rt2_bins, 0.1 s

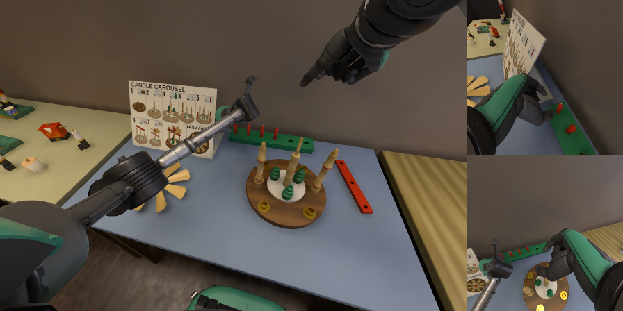R 501 -42 394, 32 47 -83, 81 -59 -2, 22, tips 15 21 124, 15 72 126, 6 44 75, -10 41 66, -22 39 60. L 694 190 125, 59 -7 -81, -10 -100 1, 20, tips 15 -22 124, 15 -72 125, 6 -43 74, -10 -40 66, -22 -39 60. Base. Head 15 41. Camera 126 22 539, 66 19 -72, 25 -97 -3

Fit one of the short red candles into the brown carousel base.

0 128 128 128 128 128 128 197 128 128 128 128 128 128 128 128 128 128 128 128 128 128 128 131 127 123 128 128 128 201 128 128 128 128 128 128 128 128 128 128 128 128 128 128 128 128 128 128 128 128
